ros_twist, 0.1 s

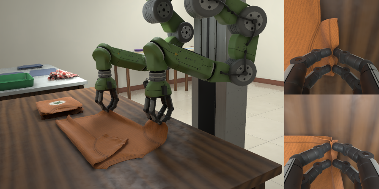R 363 -157 813, 0 0 -100, -98 -17 0, 0, tips 18 -8 145, 18 9 144, -18 8 145, -18 -8 145. L 240 155 835, 0 0 -100, -99 -17 0, 0, tips 18 8 145, 18 -8 145, -18 -8 145, -18 9 145. Base. Camera 592 994 1156, -32 -92 -24, -94 34 -5

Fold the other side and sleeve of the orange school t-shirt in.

right_twist: {linear: {x: 0.026, y: 0.008, z: 0.030}, angular: {x: 0.00, y: 0.00, z: 0.00}}
right_gripper: {position: 0.000}
right_thumb: {thumb_x: 0.000, thumb_y: 0.000, thumb_z: 0.000}
right_index: {index_x: 0.000, index_y: 0.000, index_z: 0.000}
right_middle: {middle_x: 0.000, middle_y: 0.000, middle_z: 0.000}
right_ring: {ring_x: 0.000, ring_y: 0.000, ring_z: 0.000}
left_twist: {linear: {x: 0.066, y: 0.013, z: 0.072}, angular: {x: 0.00, y: 0.00, z: 0.00}}
left_gripper: {position: 0.000}
left_thumb: {thumb_x: 0.000, thumb_y: 0.000, thumb_z: 0.000}
left_index: {index_x: 0.000, index_y: 0.000, index_z: 0.000}
left_middle: {middle_x: 0.000, middle_y: 0.000, middle_z: 0.000}
left_ring: {ring_x: 0.000, ring_y: 0.000, ring_z: 0.000}
cmd_vel: {linear: {x: 0.000, y: 0.000}, angular: {z: 0.00}}
